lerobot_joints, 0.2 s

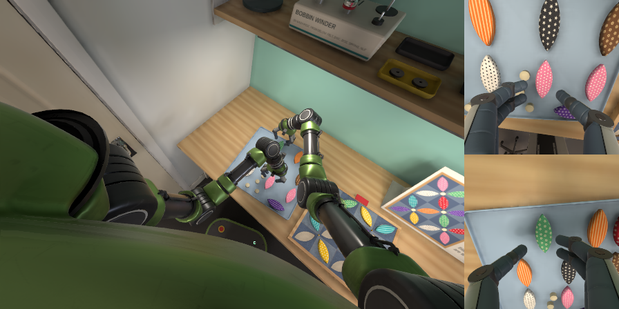R joints -9 33 57 37 -76 108, 672 -54 81, -1 -1 -100, -24 -97 1, 45, tips 0 -32 145, 12 30 146, -12 30 146. L joints -30 7 95 39 -90 109, 438 -56 82, 0 -1 -100, -27 -96 1, 45, tips 0 32 146, 12 -30 147, -12 -31 146. Torso joints 695. Base. Camera 99 31 881, 43 16 -89, 35 -94 0
{"right_j1.pos": -9.4, "right_j2.pos": 33.0, "right_j3.pos": 57.3, "right_j4.pos": 37.4, "right_j5.pos": -75.6, "right_j6.pos": 108.4, "right_grip.pos": 35, "right_thumb_x.pos": 0.0, "right_thumb_y.pos": -31.5, "right_thumb_z.pos": 144.8, "right_index_x.pos": 11.5, "right_index_y.pos": 30.0, "right_index_z.pos": 146.4, "right_middle_x.pos": -11.5, "right_middle_y.pos": 30.4, "right_middle_z.pos": 146.2, "left_j1.pos": -29.8, "left_j2.pos": 7.3, "left_j3.pos": 95.1, "left_j4.pos": 38.5, "left_j5.pos": -90.4, "left_j6.pos": 108.6, "left_grip.pos": 36, "left_thumb_x.pos": 0.0, "left_thumb_y.pos": 31.5, "left_thumb_z.pos": 145.7, "left_index_x.pos": 11.5, "left_index_y.pos": -30.3, "left_index_z.pos": 146.7, "left_middle_x.pos": -11.5, "left_middle_y.pos": -30.6, "left_middle_z.pos": 146.3, "t1.pos": 695.4, "forward.pos": 0.0, "left.pos": 0.0, "turn_left.pos": 0.0}

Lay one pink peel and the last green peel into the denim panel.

{"right_j1.pos": -9.6, "right_j2.pos": 33.4, "right_j3.pos": 56.4, "right_j4.pos": 37.4, "right_j5.pos": -75.2, "right_j6.pos": 108.3, "right_grip.pos": 36, "right_thumb_x.pos": 0.0, "right_thumb_y.pos": -30.9, "right_thumb_z.pos": 144.8, "right_index_x.pos": 11.5, "right_index_y.pos": 30.2, "right_index_z.pos": 146.4, "right_middle_x.pos": -11.5, "right_middle_y.pos": 30.6, "right_middle_z.pos": 146.2, "left_j1.pos": -29.4, "left_j2.pos": 7.3, "left_j3.pos": 95.0, "left_j4.pos": 38.7, "left_j5.pos": -90.5, "left_j6.pos": 108.2, "left_grip.pos": 36, "left_thumb_x.pos": 0.0, "left_thumb_y.pos": 31.7, "left_thumb_z.pos": 145.6, "left_index_x.pos": 11.5, "left_index_y.pos": -29.9, "left_index_z.pos": 146.7, "left_middle_x.pos": -11.5, "left_middle_y.pos": -31.3, "left_middle_z.pos": 146.3, "t1.pos": 695.4, "forward.pos": -0.6, "left.pos": -1.2, "turn_left.pos": -0.1}
